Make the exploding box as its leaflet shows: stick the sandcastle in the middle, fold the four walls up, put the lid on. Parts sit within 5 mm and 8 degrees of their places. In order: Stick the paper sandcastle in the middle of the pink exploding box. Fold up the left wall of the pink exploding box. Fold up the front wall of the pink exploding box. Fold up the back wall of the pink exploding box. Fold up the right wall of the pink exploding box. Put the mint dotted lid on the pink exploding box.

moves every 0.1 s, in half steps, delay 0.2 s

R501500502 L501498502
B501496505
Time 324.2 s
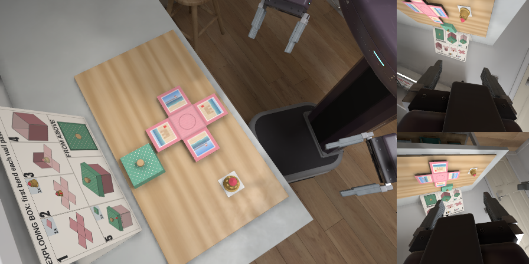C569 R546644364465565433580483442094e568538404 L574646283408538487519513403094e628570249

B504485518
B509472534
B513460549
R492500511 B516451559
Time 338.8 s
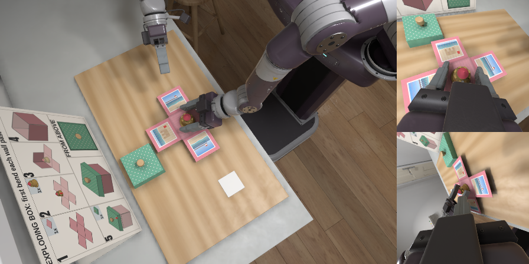C569 R476676363515557419489582556000e505585418 L489696335421561501501499600063e557596339

L556458481481516503500
L548472467467528505494
L537490457455540509492
L532498453449544510500
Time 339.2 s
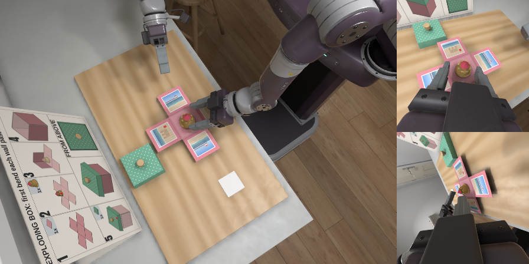C569 R476676363515557419489582556000e505585418 L498689333420561501507507600060e563587337

R503500496 L531496451447544511495
R506508486 L532496453448546508500
R508520471 L532496453448544508496
R508534454 L532498453449544510500
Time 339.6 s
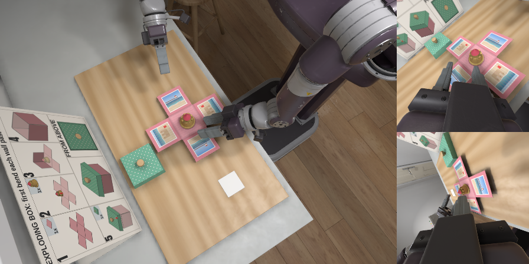C569 R476676363515557419489582556000e505585418 L505687323417556506535543583047e568588326

R513544440 L532498453449544510495
R515548435 L531502455448544508500
R514546437501502502500 L527508460448544508500
R512542443 L517530471453542508500
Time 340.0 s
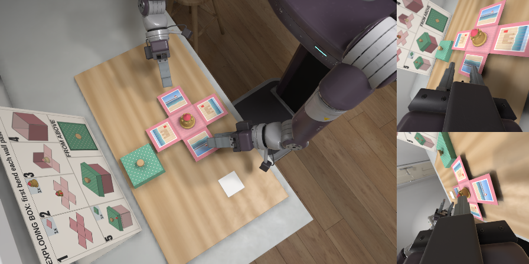C569 R478683353516557419489582556000e504592411 L512687313417554513553572544038e575589316

R511538450 L506548486457536508500
R508530462 L499546498468526507500
R505520475 L497534504479516504500
R503508487 L499518503491508500500
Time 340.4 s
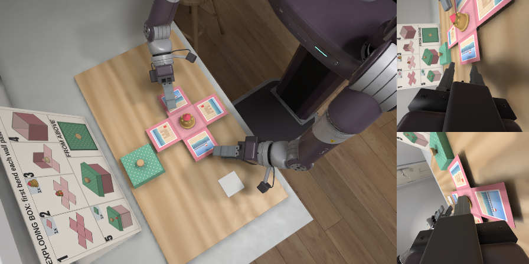C569 R480693340515558420489582556000e504601402 L515693306418554520555584498038e578596309

L501504502497502499500
hold
hold
hold
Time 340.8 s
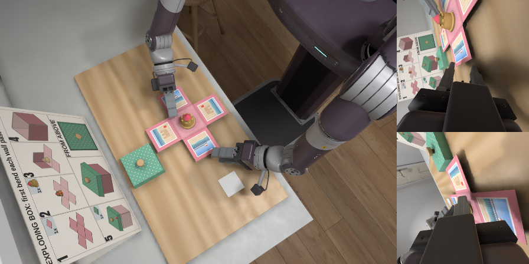C569 R481696336515558420489582556000e504604400 L514698306419555522553584485038e577601309

hold
L501498502
L500498504
hold
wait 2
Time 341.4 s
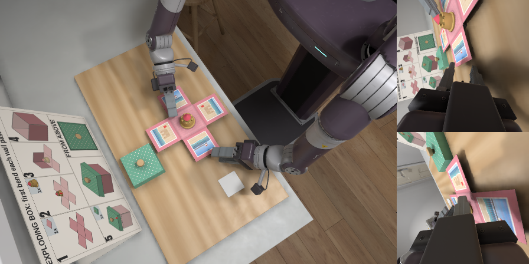C569 R481696336514558419489582556000e504604400 L514698307419555522553584486038e577601309

R503504501498500501500
R503512501
R503518501
R503518501
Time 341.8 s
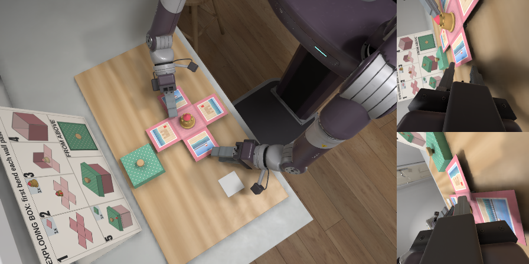C569 R481697336514557419489582556000e504604400 L514698307419555522553584486038e577601309

R503516501
R502514504
R502514504
hold
